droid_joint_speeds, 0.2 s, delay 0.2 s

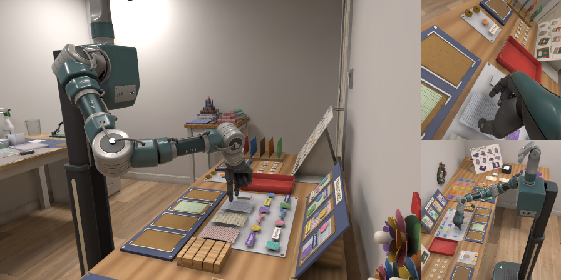R joints 41 27 -52 84 67 -74 -48, 515 -32 37, -1 -15 -99, 6 99 -15, 30, tips 15 15 124, 15 77 125, 6 44 74, -10 40 66, -21 39 59. Torso joints 777. Base. Camera 740 -919 420, -31 93 -21, 95 31 -4

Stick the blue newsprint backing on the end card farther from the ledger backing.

[0.01, -0.01, 0.00, 0.00, 0.00, 0.00, 0.01, 0.69, 0.000, 0.000, 0.000, 0.000, 0.000, 0.000, 0.000, 0.000, 0.000, 0.000, 0.000, 0.000, 0.000, 0.000, 0.000, 0.000, 0.000, 0.000, 0.00]
